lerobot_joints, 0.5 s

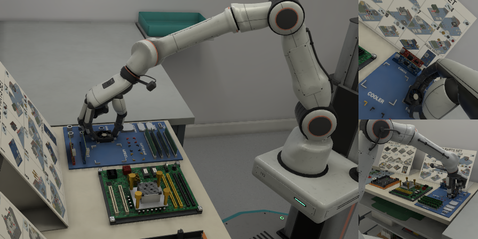R joints 40 22 97 19 33 -49, 609 -377 27, -1 1 -100, 94 -33 -1, 45, tips 21 32 177, 33 98 178, 9 99 178, -15 61 79, -31 59 72. Torso joints 357. Base. Camera 1209 690 791, -56 -66 -49, -80 60 11
{"j1.pos": 40.4, "j2.pos": 22.4, "j3.pos": 97.2, "j4.pos": 18.6, "j5.pos": 33.0, "j6.pos": -49.5, "grip.pos": 33, "thumb_x.pos": 20.8, "thumb_y.pos": 31.9, "thumb_z.pos": 176.5, "index_x.pos": 33.4, "index_y.pos": 98.3, "index_z.pos": 178.1, "middle_x.pos": 8.7, "middle_y.pos": 98.5, "middle_z.pos": 178.1, "ring_x.pos": -14.6, "ring_y.pos": 61.1, "ring_z.pos": 79.4, "little_x.pos": -31.0, "little_y.pos": 59.2, "little_z.pos": 71.8, "t1.pos": 356.5, "forward.pos": 0.0, "left.pos": 0.0, "turn_left.pos": 0.0}

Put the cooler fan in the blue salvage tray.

{"j1.pos": 40.4, "j2.pos": 22.4, "j3.pos": 97.2, "j4.pos": 18.6, "j5.pos": 33.0, "j6.pos": -49.5, "grip.pos": 43, "thumb_x.pos": 20.7, "thumb_y.pos": 23.7, "thumb_z.pos": 176.8, "index_x.pos": 33.5, "index_y.pos": 107.9, "index_z.pos": 178.2, "middle_x.pos": 8.7, "middle_y.pos": 108.0, "middle_z.pos": 178.2, "ring_x.pos": -14.6, "ring_y.pos": 60.1, "ring_z.pos": 81.4, "little_x.pos": -31.0, "little_y.pos": 58.2, "little_z.pos": 73.8, "t1.pos": 356.5, "forward.pos": 0.1, "left.pos": 0.0, "turn_left.pos": 0.0}
